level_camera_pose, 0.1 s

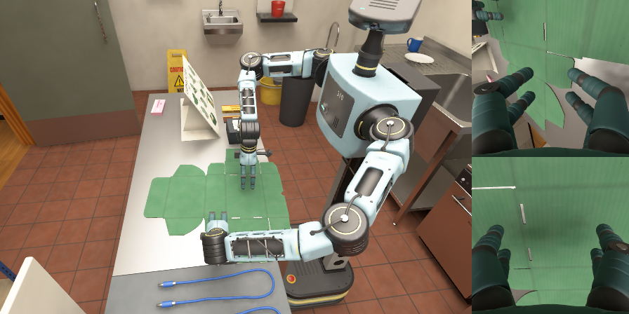R 63 787 786, 1 100 0, 2 0 -100, 112, tips 19 -66 131, 19 66 131, -19 66 131, -19 -66 131. L -40 765 513, -2 70 72, 2 72 -70, 42, tips 18 29 131, 19 -29 131, -19 -29 131, -19 30 131. Base. Camera 834, 2 66 75, 100 -2 0
R516697446501600500502500400112t500500500i500500500m500500500r500500500 L490691378498570572502572430042t500500500i500500500m500500500r500500500 B500500500

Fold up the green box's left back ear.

R516697447501600500502500400112 L490691379498570572502572430042
